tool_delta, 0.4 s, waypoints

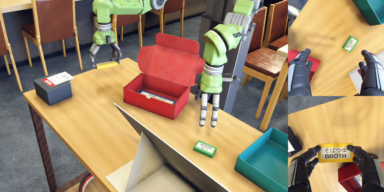R -154 550 1091, 0 100 0, 87 0 49, 67, tips 19 -47 148, 18 36 147, -18 54 147, -18 -56 147. L 230 545 741, 0 100 1, -6 1 -100, 126, tips 19 74 146, 18 -74 147, -18 -74 147, -18 74 147. Base. Camera 672, 2 56 83, 100 -4 0

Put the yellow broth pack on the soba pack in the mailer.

R402559503500500549515t500493500i500510501m500489501r500511501 L500500500t500500500i500501500m500500500r500500500 B500500500
